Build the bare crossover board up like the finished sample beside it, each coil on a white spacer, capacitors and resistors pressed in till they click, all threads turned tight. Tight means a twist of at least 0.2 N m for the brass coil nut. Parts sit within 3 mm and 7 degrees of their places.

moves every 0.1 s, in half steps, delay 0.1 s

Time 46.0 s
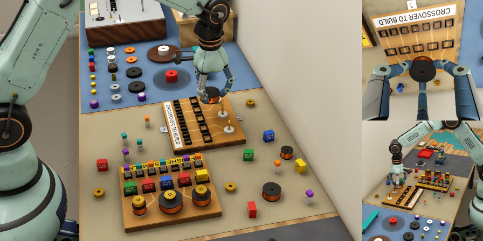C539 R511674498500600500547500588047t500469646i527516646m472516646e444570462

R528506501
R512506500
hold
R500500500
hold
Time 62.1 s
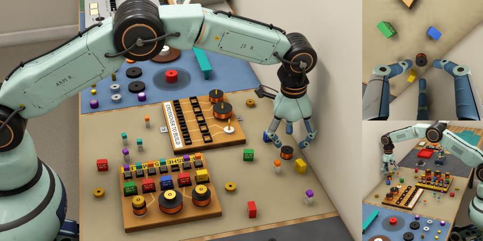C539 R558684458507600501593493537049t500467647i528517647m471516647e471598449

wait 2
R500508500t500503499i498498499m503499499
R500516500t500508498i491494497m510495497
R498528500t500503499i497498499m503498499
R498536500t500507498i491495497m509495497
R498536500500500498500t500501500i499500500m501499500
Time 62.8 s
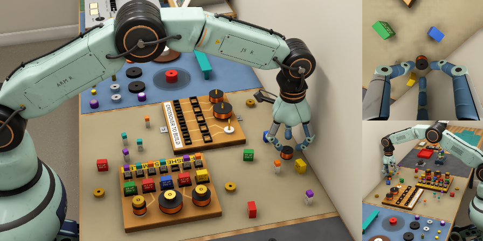C539 R558688458507600501593493537037t500472645i523513645m477513645e471599449

R498532500t500506499i492496498m508495498
R500522500t500500501i500500501m500500501
R500514500t500497502i505503503m495503503
Rt500495502i506504503m493504503
Ri505502502m496503501
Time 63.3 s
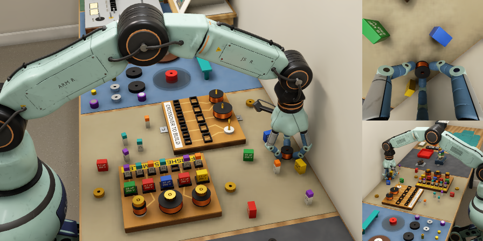C539 R558695458507600501593493537034t500474646i522513646m478512646e473601449

Rt500499500i501501500
hold
Rt500506500i495497500m504497500
Rt500505500
Rt500505500i496497500m504498500
Rt500506500i495497500m504498500
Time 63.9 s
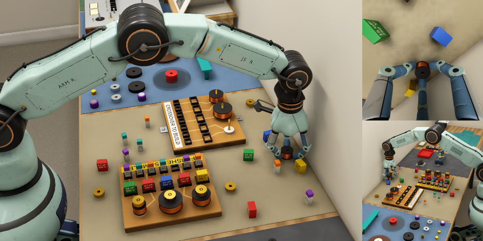C539 R558694458507600501593493537031t500476647i521512647m479512647e473601449

Rt500500499i495497500m504498500
Rt500499500i499500500m504497500
Rt500506498i494496497m505497498
Rt500513496i487492493m512494494
R500500500t500515494i484491491m514493492
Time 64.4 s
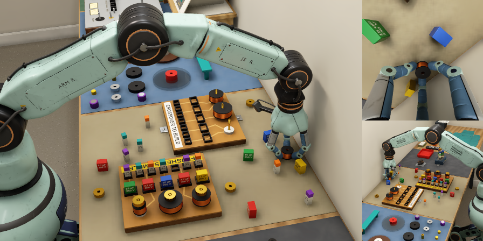C539 R558694458507600502593493537026t500479647i519511647m482510647e472601449

R500492500t500513495
R500480500t500512495i485490492
R498464502
R493452505500502500500
R479438512500504500500i484489491m514493493
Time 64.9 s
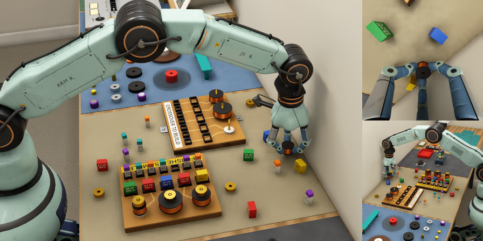C539 R558689458507600502593493537024t500480647i518511647m483510646e472599449

R464434520500506500500t500514494i482488490m516491492
R443440534500510500500t500516492i480487488m518490490
R425456545500512502500i479487487m519490489
R416476549500514502500
R415490551500514500500
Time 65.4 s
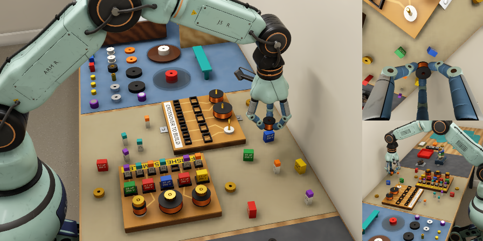C539 R543675467508600501595492529024t500480646i518511647m483510646e460583452

R422498547500510500500
R432500538500508502500
R445502533
R459504525500502500500
R472506517500502500500
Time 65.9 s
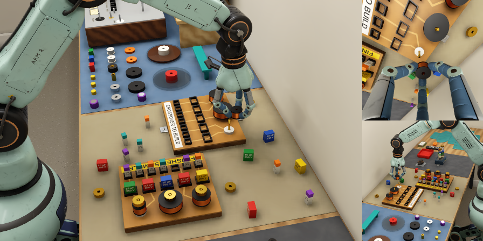C539 R525675478508600500597492521024t500480646i518511647m483510646e447571455

R484508509
Ri480486488m519491490
hold
R500500500
hold
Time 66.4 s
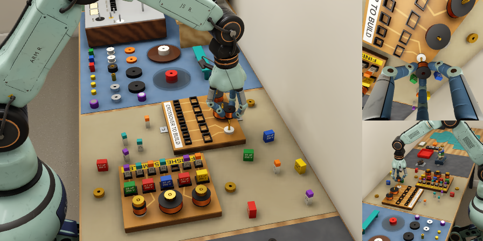C539 R522676480508600500598492520024t500480646i518510647m483510646e445570456

hold
R500506498503500505500
R498512498505500507500
R498516498503500505500
R500518500
R500524500
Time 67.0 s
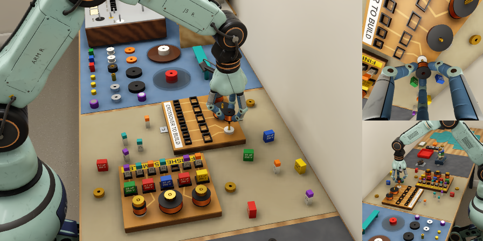C539 R521679479505600502598495520024t500480646i518510647m483510646e447571456

R500528500
R500530500
R500530500
R500524500
R500514500
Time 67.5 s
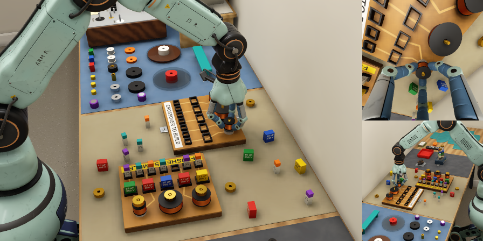C539 R522686479505600502598495520024t500480646i518510647m483510646e450574457

R500508500
R500504500
hold
R500502500
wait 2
Rt500508497i489492495m510495496
Rt500499500i499500500m501500500
Rt500498500i502501500m498501500
Rt500496500i503502500m497502500
Rt500496500i503502500m497502500
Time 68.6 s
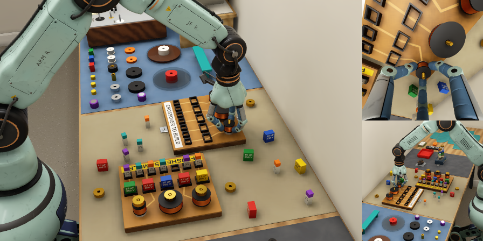C539 R522688479505600502598495520028t500479647i520512647m482511646e451575457

hold
Rt500498500m498501500
Ri501500499
R500494500t500499500m498501500
R500484500
R500472498
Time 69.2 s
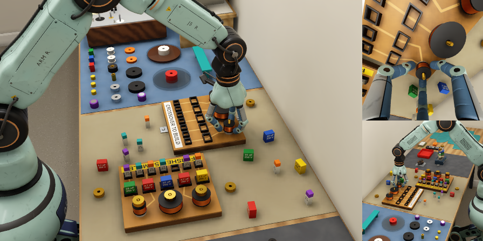C539 R521688479505600502598495520036t500474647i523513646m478513646e451575457

R503462496
R516464481500492502500
R537480454500482502500
R552494436500474502500
R557498431498470502500
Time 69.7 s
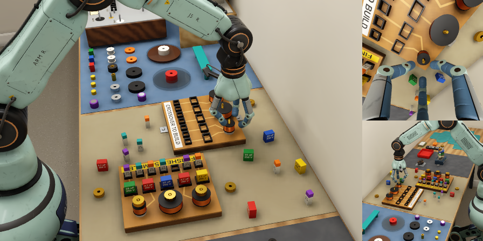C539 R525680474504600502596496527037t500474647i523513646m477514646e450574454

R556500429496466501500
R558502429498464502500
R555502433498466502500
R550500438498470502500
R542500447498478502500
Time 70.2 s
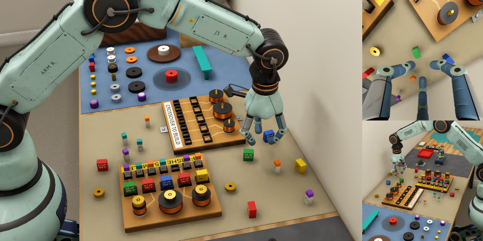C539 R541680455501600501583498556037t500474647i523513646m477514646e461583448

R535502456498486500500
R526504468498492500500
R513508482
R507508493500500500500
R502504498
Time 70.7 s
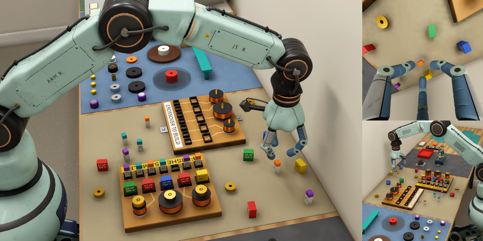C539 R549681445500600500575500566037t500474647i523513646m477514646e467591443

hold
hold
hold
hold
R500510500t500505500i496498500m504498500
R498522500
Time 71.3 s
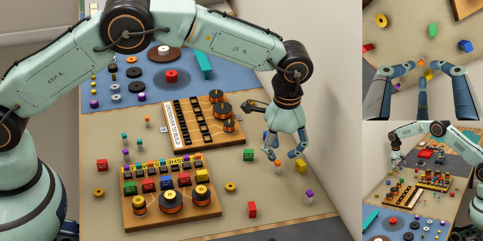C539 R549681444500600500576500565037t500474647i523513646m477514646e467591443

R498532500t500505500m504498500
R498534500t500503500i496498500m504497500
R498528500t500504498i495497498m505497498
R498518500t500501500i498499500m502499500
R500508500t500506498i494497497m506496497
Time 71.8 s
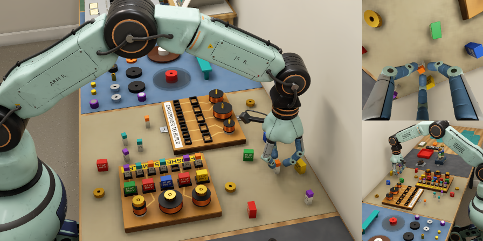C539 R549689444500600500576500565022t500481646i517510645m484510646e468593443

Rt500498501i502501501m498501501
Rt500498501i501501501m498501501
hold
Rt500504501i498498501m503498501
Rt500505500i497498500
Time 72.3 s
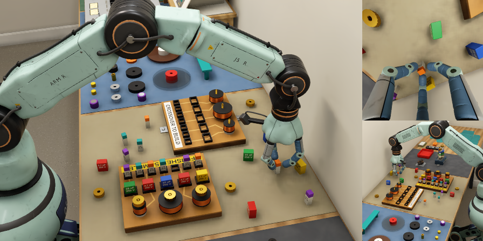C539 R549690444500600500576500565023t500481647i517510646m483510646e469594443

Rt500505500i496498500m504498500
Rt500506500i496498500m505497500
Rt500501500i496498500m501500500
Ri496498500
Rt500499499i496497500
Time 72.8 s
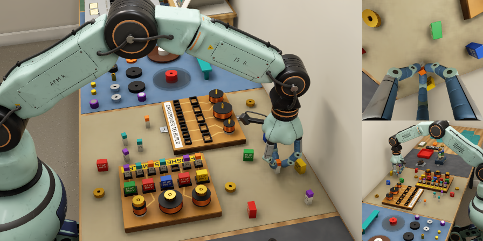C539 R549689444500600500576500565012t500486647i511507647m487509647e469594443

Ri498499500m500499499
Rt500507497i495497497m508495496
Rt500512495i489494493m514492493
Rt500514493i486492490m517490490
R500490500t500512494m515490491
